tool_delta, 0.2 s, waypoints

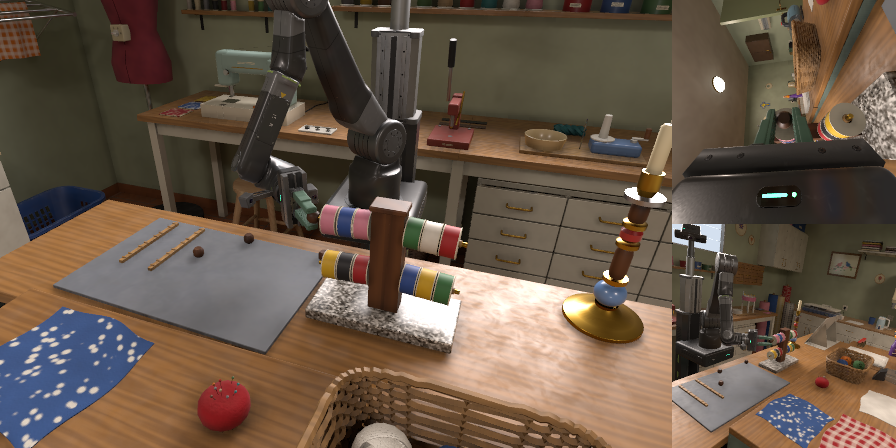R -46 387 735, 38 -4 -92, 5 100 -2, 23. Base. Camera 570, 0 48 88, 100 0 0

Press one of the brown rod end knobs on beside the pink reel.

R499500501500498500478 B500500500
